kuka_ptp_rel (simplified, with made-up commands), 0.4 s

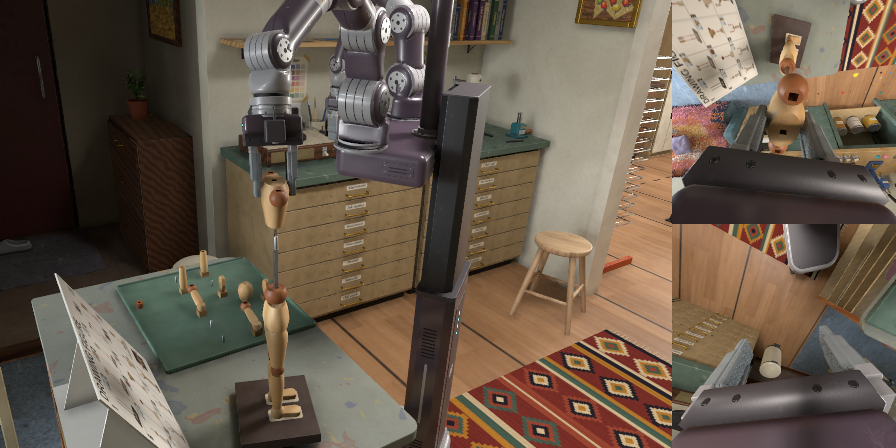R joints 20 5 33 123 0 19 -20, 304 -276 360, 0 0 -100, 0 100 0, 94. L joints 86 5 40 75 -13 49 48, 52 636 484, -15 20 -97, -81 -59 1, 47. Torso joints 979. Base. Camera -376 1427 799, 34 -86 -39, -92 -38 4

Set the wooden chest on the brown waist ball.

R: PTP_REL {A1 0.05, A2 -0.33, A3 0.22, A4 0.02, A5 0.02, A6 0.06, A7 -0.07}
L: PTP_REL {A1 0.46, A2 0.67, A3 0.27, A4 0.21, A5 -0.10, A6 -1.21, A7 -0.17}
L: GRIP(41.4)
